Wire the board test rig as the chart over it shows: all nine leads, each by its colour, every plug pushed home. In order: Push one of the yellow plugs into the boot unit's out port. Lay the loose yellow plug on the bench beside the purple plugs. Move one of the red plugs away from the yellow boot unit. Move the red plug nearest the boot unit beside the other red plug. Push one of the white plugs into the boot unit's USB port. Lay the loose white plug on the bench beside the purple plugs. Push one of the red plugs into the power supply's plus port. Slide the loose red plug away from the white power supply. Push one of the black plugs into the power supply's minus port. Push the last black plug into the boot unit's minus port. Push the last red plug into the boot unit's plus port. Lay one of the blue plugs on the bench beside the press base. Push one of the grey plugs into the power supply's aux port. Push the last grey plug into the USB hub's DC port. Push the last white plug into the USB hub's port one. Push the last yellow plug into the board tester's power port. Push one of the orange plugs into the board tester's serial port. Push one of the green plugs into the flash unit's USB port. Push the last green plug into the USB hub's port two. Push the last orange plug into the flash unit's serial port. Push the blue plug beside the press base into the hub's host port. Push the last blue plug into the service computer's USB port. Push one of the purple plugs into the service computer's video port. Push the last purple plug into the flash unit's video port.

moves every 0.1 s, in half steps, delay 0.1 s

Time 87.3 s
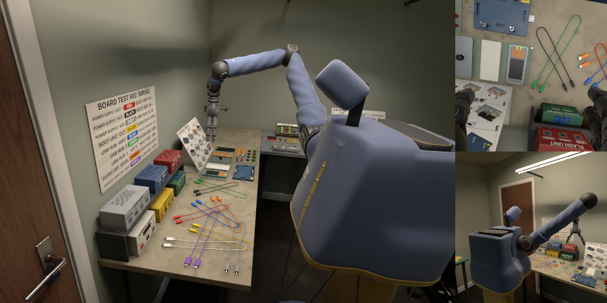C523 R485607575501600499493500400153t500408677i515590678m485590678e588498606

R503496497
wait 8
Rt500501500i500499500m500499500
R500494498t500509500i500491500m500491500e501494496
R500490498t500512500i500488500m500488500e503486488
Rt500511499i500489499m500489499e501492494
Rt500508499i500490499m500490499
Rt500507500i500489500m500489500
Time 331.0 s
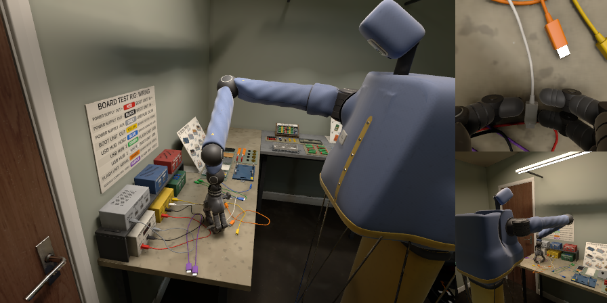C523 R494684466500600500552500415018t500479658i515519660m485520660e506539557

R504496501493500513500
R504498499i500501501
hold
hold
Rt500505500i500496501m500495500
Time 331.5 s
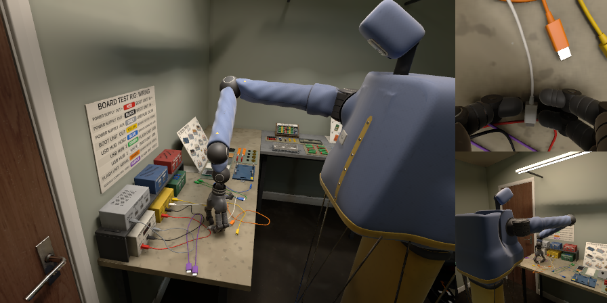C523 R495684466491599495552500415019t500478659i515519659m485520660e509540563

hold
Rt500505500i500496501m500495500
Rt500504500i500496501m500495500
Rt500498500i500496501m500499500
Ri500495501
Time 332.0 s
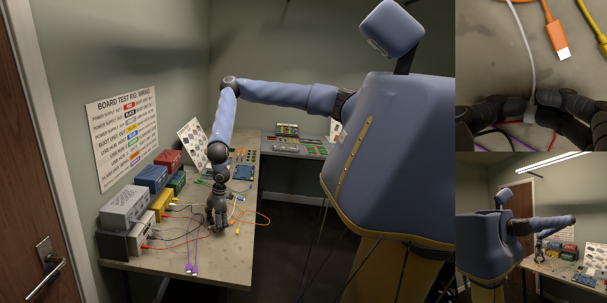C523 R495684466491599494552500415009t500483659i515515660m485515660e509540563

Ri500495500m500501499
Ri500495500
Ri500495500m500501500
Ri500495500
Rt500505498i500499499m500498499
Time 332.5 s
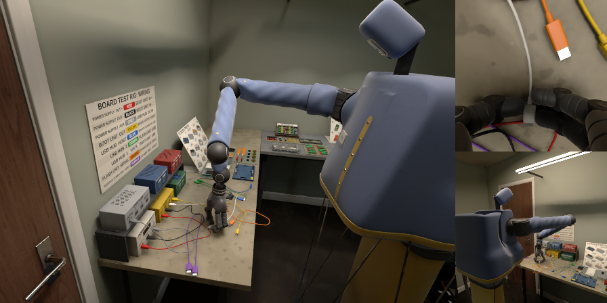C523 R495684466491599495552500415009t500481659i515508660m485516660e509540563

Ri500499499m500497499
hold
hold
R503494497
R503486497
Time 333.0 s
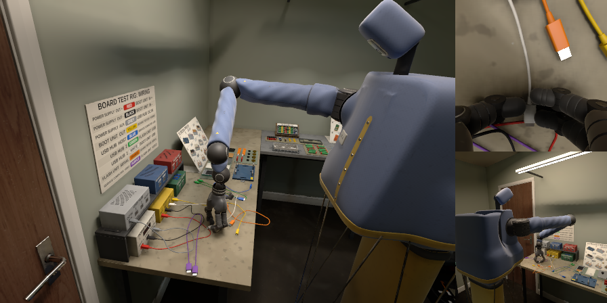C523 R495684466491599495552500415007t500482658i515508659m485515660e509541563

R500478498503500495500
R499472498510500486500
R499466496510502484500t500504499i500497499m500497499
R499466496e494472484
R500474498t500505498i500496498m500496499
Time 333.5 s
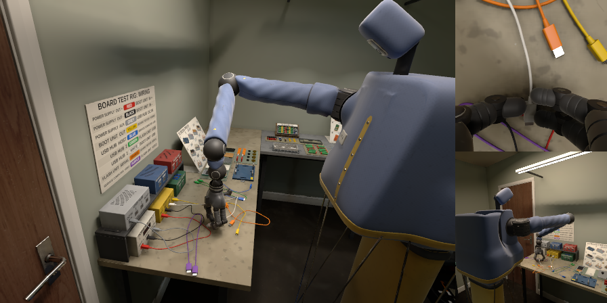C523 R495678466499600499552500415006t500483658i515508660m485515660e507536559

R502484499t500506497i500495497m500495498
hold
Rt500507497i500494497
Rt500508496m500494497
Ri500493496m500493497
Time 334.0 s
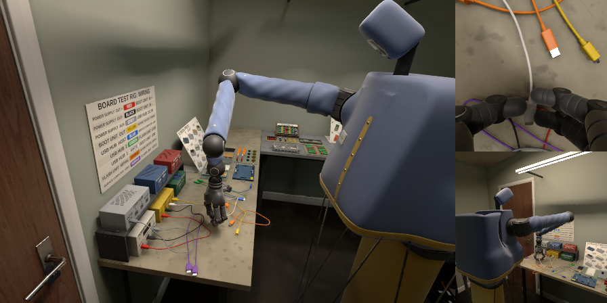C523 R495675466500600500552500414006t500483659i515508661m485515660e507533558

hold
R503498495t500509495i500492496
Ri500491495m500492496
Rt500510494
hold
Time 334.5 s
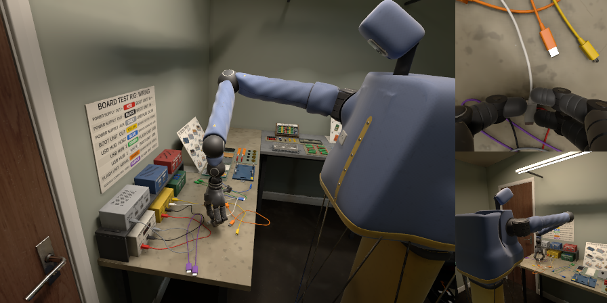C523 R495675466500600500552500414006t500483659i515508661m485514660e507533558

Rt500511493i500490494m500491495
R500492498
R496464493500504500500t500512493m500490495
R488432489498510501500
R483408485498518501500t500513492i500489493m500489494e513446514
R478396482496526501500e515440508
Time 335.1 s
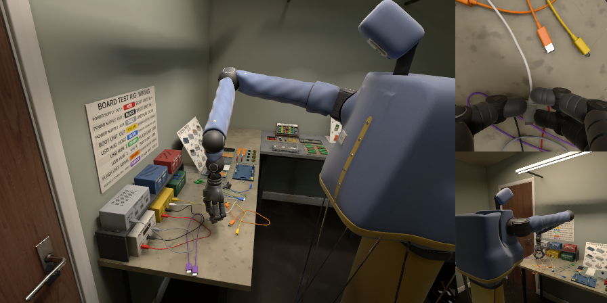C523 R493667465499600499549499413006t500483659i515508661m485514660e508528559

R466398471495530503500e512446503
R453412464495532503500t500515491i500488493m500488494e505462495
R432440450495534503500e490478473
R417470438495534505500i500487492m500487493e477498453
R410488430495534505500t500516490i500486492e470512445
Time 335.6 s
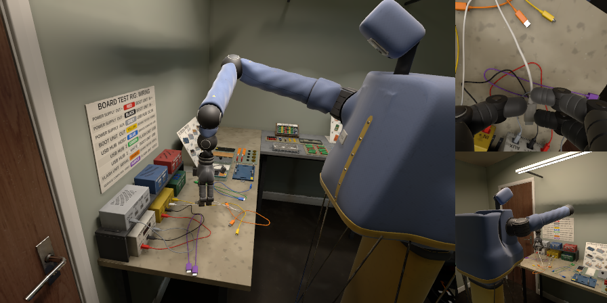C523 R483644458496600495525496403006t500483659i515508661m485514660e509515557

R410492432495534505500e470516441
R411492434496530507500t500517489i500485491m500486492e471516441
R410492438496526507500e472516437
R411500453497520505500t500518488m500485492e476518440
R412506472499514506500
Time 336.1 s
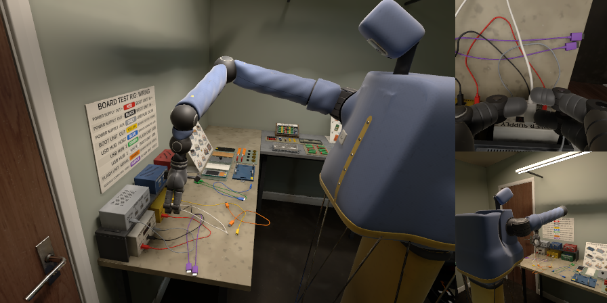C523 R455641438490599493492492401005t500484659i515508661m485514660e501517539

R426510492
R443510504t500519488i500484490m500484492
R472506505
R494502500
hold
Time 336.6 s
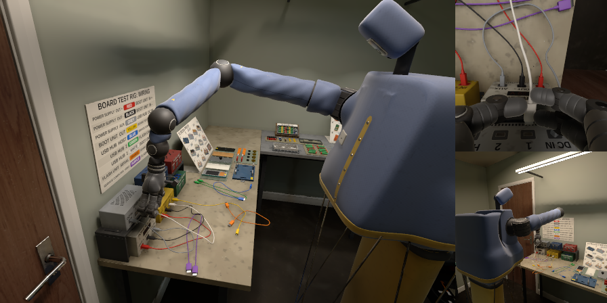C523 R437644435488599493486491401005t500484660i515508661m485514661e497521531

hold
R488500499498500501500
R475502502495500503500
R477504502
R481504501
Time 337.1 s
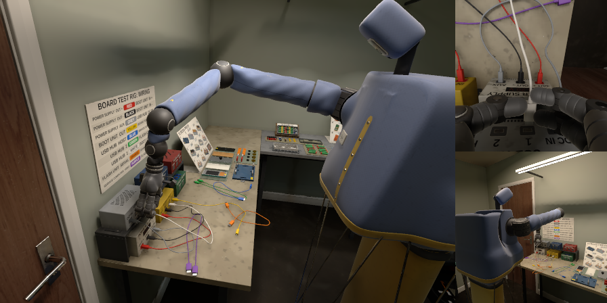C523 R434644436487599491486489402005t500484660i515508661m485514661e497522532

R485504500
R490504498
R494502499e498504493
R496502501500500500500e498502493
R496500501
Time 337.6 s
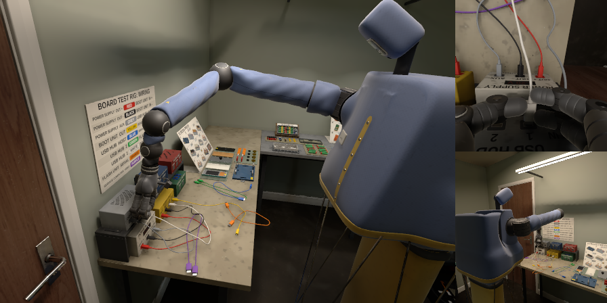C523 R430646436487599491486489402005t500484660i515508661m485514661e497524530

R494498499
R494498499
R494498500
hold
R496498499
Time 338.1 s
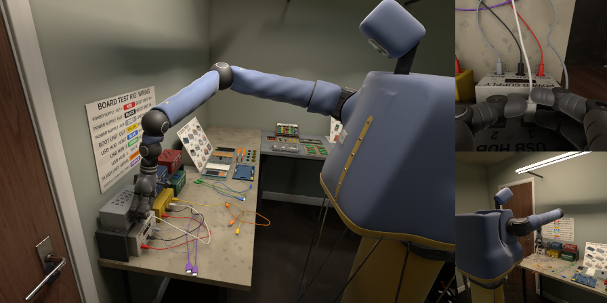C523 R429646436487599490486489402005t500484660i515508662m485514661e497524530

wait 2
R494498500
R490498500
R487498501
R487498501
R489498501
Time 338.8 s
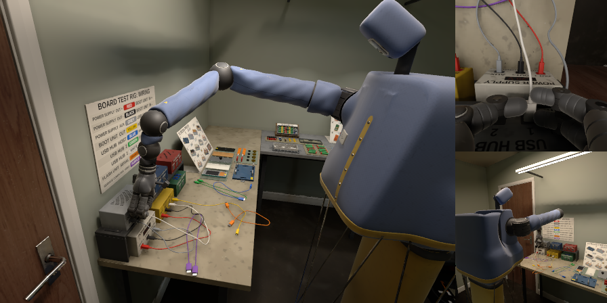C523 R427646436487599490486489402005t500484660i515508662m485514661e497524529

R487498501
hold
hold
R496498499
R504498499
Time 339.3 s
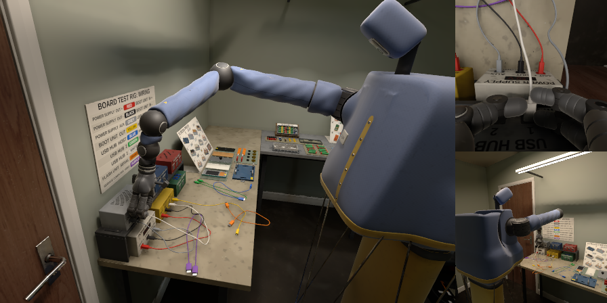C523 R427646436487599491486489402005t500484660i515508662m485514661e496524529

R505498497
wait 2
R502498499
R500498498
Rt500514491i500490492m500489493
Rt500503496i500503496m500498497
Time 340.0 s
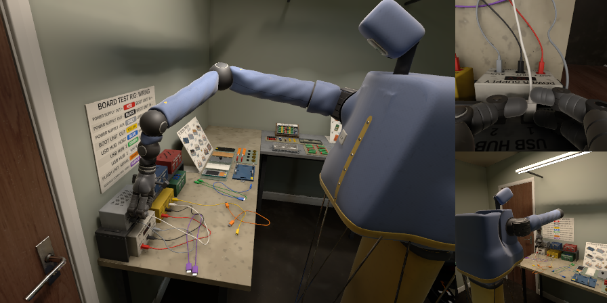C523 R427646436487599491486489402005t500484660i515508662m485514661e496524530

Rt500496498i500511498m500505499
Rt500494499i500512499m500506499
Rt500493501i500510501m500506500
Rt500497501i500504501m500503501
hold
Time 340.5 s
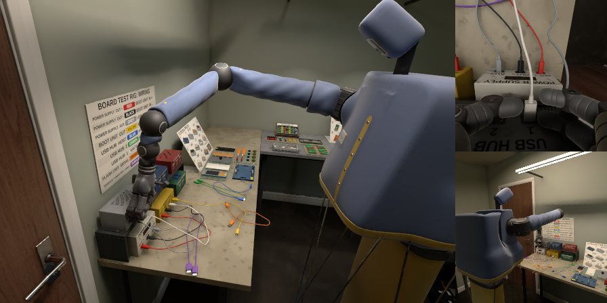C523 R427646436487599490486489402018t500479658i515519660m485519659e497524529

R502494499t500501500
R507486498
R511474497501500496500
R522464493510500484500
R529460491518502476500
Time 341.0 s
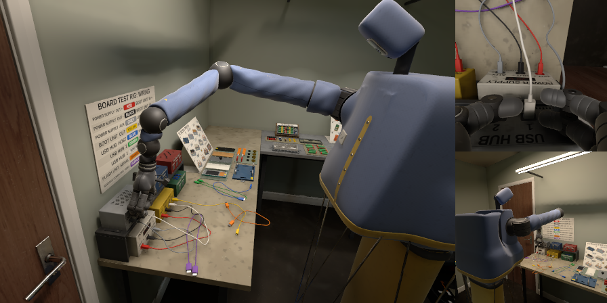C523 R429643437489599492486490402020t500478659i515520660m485521660e497523530

R521472489515502481500
R510488492
hold
hold
hold
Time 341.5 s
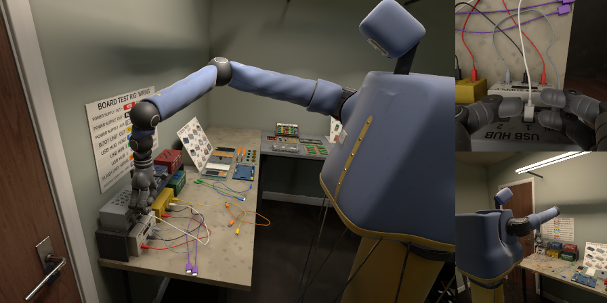C523 R432638436500600500484499401020t500478659i515520660m485521660e495518519

R503498497
R520498493t500501499i500499499m500499499e500496498
R552498488t500504498i500497498m500496498
R584496486502496500500t500501499i500499499m500498499
R607498484500492500500t500504499i500497499m500497499
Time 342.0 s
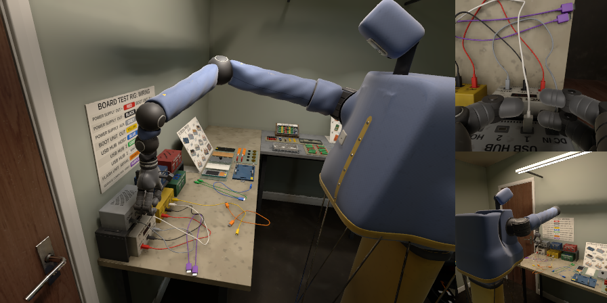C523 R440638434500600500485500401016t500481657i515519659m485519659e496517521

R616502490500482500500t500506497i500495498m500495498e508498533
R615510500500466498500i500494498m500495498e509492529
R609524517500450498500t500498501i500501501m500501501e511498538
R603542534500440498500t500495504i500503503e511510546
R598552545500436498500e511516546
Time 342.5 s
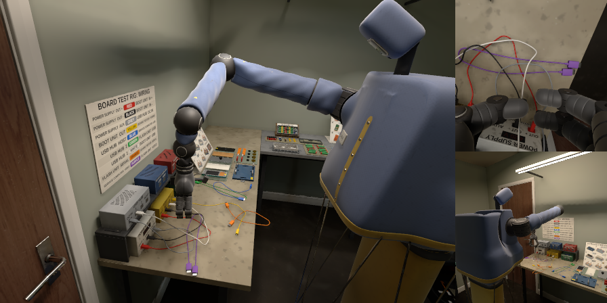C523 R468641435499600500511500401007t500485655i515514658m485514658e499515531

R594554544500432498500e511516546
R594556546500428498500m500501501e511520540
R596556545500428498500
R596554545500432498500
R595554547500436500500
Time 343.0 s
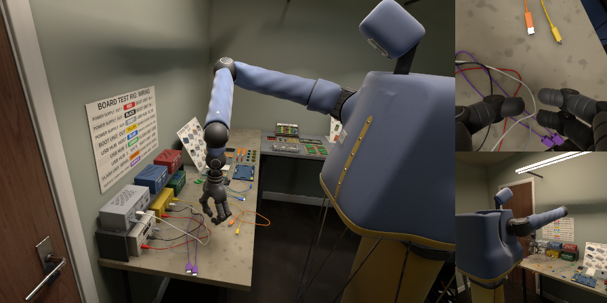C523 R497658449499600500575500433015t500480659i515517660m485518660e502519542

R590552543500442500500e509530531
R583548539502452499500
R568540532500466498500
R554530524500478500500
R537518516500486500500
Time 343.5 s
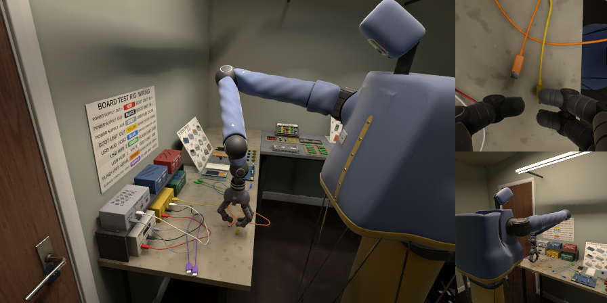C523 R519672460500600500596500473015t500480659i515517660m485518660e503527550

R517506504
hold
R500498498
hold
hold
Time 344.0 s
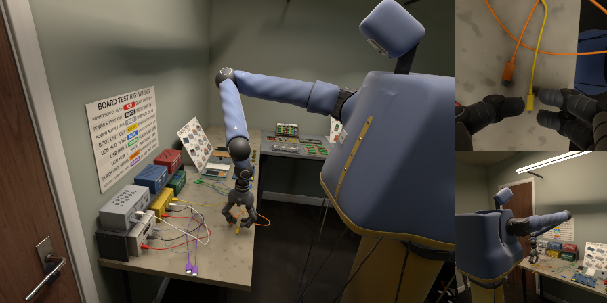C523 R522674462500600500597500477015t500480659i515517660m485518660e504530552

R502512492
R501526488e493520488
R502530490502500500500
R501526494
R502522499
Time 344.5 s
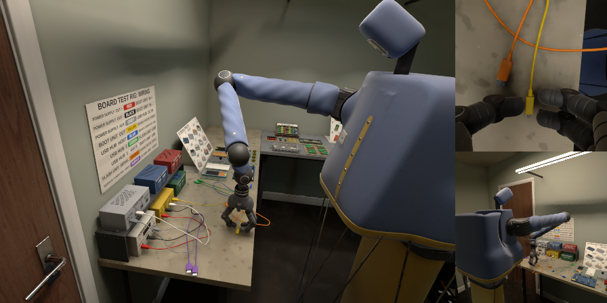C523 R522679460500600500597500477015t500480659i515517660m485518660e502533548

R502518500
R502512499
R502506499
R500502498
hold
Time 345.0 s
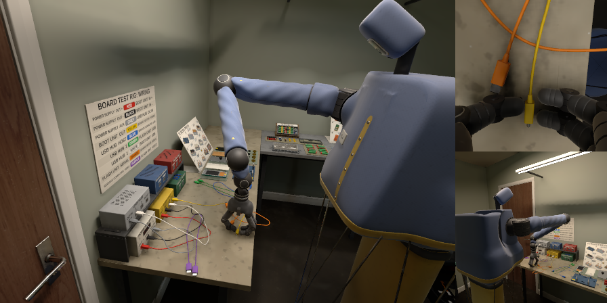C523 R522683461500600500597500477015t500480659i515517660m485518660e502538548

hold
Rt500505500i500495500m500496500
Rt500506500m500495500
Ri500495500m500495500
Rt500499500i500495500m500499500
Rt500502497i500497498m500497498
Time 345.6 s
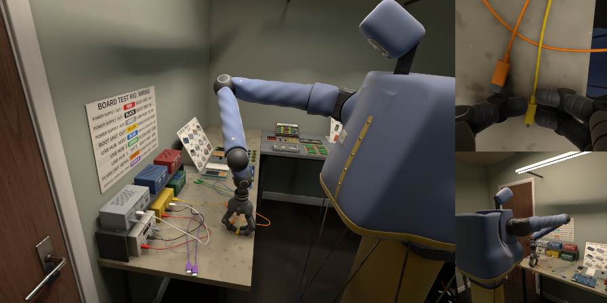C523 R522684461500600500597500477007t500485659i515514661m485515661e502538548

Rt500510494i500492496m500491496
Rt500516490i500488493m500487493
Rt500516490i500487492m500486492
Rt500516490m500486492
hold
